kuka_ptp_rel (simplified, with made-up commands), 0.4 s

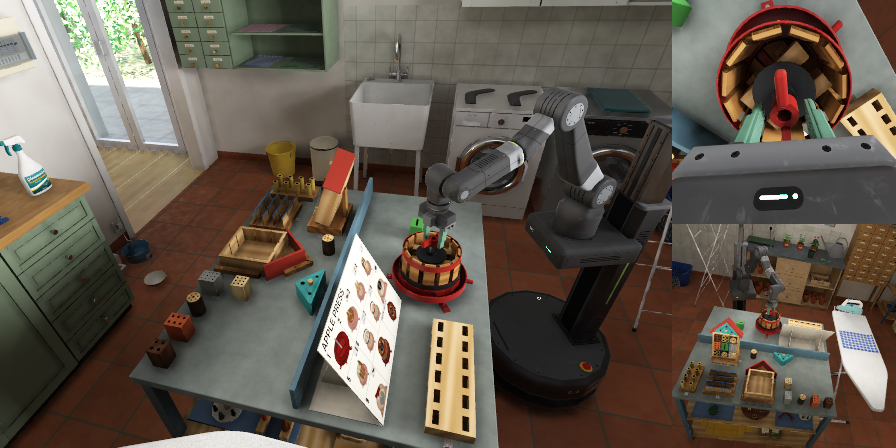R joints -20 47 62 0 71 169, 651 147 190, 0 0 -100, -52 85 0, 49. Torso joints 467. Base. Camera 1014 1095 979, -4 -81 -59, -100 8 -4

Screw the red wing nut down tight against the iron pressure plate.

PTP_REL {A1 -0.13, A2 -0.51, A3 -0.76, A4 -0.02, A5 1.27, A6 -0.06}
GRIP(50.4)
